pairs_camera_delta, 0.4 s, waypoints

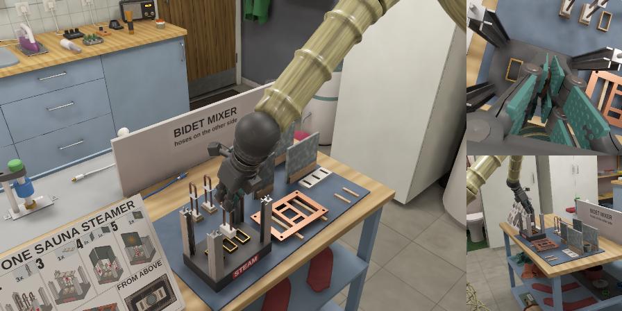R -15 99 919, -26 60 76, 73 -39 56, 5. Camera 788, -2 -84 -54

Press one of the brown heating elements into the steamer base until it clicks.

position x=+0 y=+13 z=+7 rotation rx=+0.0 ry=-0.5 rz=-0.2 grip=-5
